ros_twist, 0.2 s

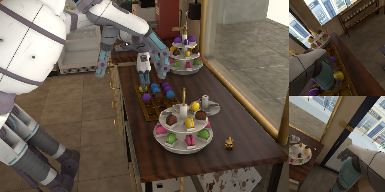R 503 -547 1302, -1 0 -100, 100 1 -1, 119, tips 21 -14 152, 30 130 154, 6 130 155. L 531 176 904, 0 0 -100, -16 99 0, 8, tips 21 -38 153, 23 -79 155, 9 -54 90. Base. Camera 532 -1166 1563, 0 88 -47, 100 -2 -4

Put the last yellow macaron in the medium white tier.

right_twist: {linear: {x: 0.000, y: 0.000, z: 0.000}, angular: {x: 0.00, y: 0.00, z: 0.00}}
right_gripper: {position: 0.119}
right_thumb: {thumb_x: 0.000, thumb_y: 0.000, thumb_z: 0.000}
right_index: {index_x: 0.000, index_y: 0.000, index_z: 0.000}
right_middle: {middle_x: 0.000, middle_y: 0.000, middle_z: 0.000}
left_twist: {linear: {x: 0.000, y: 0.000, z: 0.005}, angular: {x: 0.00, y: 0.00, z: 0.00}}
left_gripper: {position: 0.000}
left_thumb: {thumb_x: 0.000, thumb_y: 0.000, thumb_z: 0.000}
left_index: {index_x: 0.000, index_y: 0.000, index_z: 0.000}
left_middle: {middle_x: 0.000, middle_y: -0.003, middle_z: -0.012}
cmd_vel: {linear: {x: 0.000, y: 0.000}, angular: {z: 0.00}}
